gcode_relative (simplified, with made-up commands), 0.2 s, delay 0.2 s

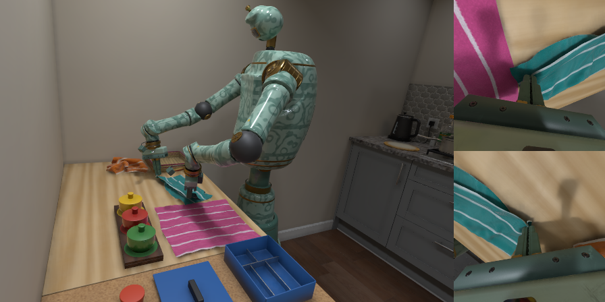R 478 -75 39, -20 14 -97, 94 -25 -23, 2. L 328 138 34, 3 -32 -95, -3 -95 32, 2. Base. Camera 351 1169 537, -15 -95 -28, -99 12 10

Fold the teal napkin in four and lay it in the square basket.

T1 G91 G1 X-3.9 Y-1.0 Z-5.0 A0.0 B0.0 C0.0 S5.1
T2 G91 G1 X9.4 Y4.8 Z-3.1 A0.0 B0.0 C0.4 S0.0
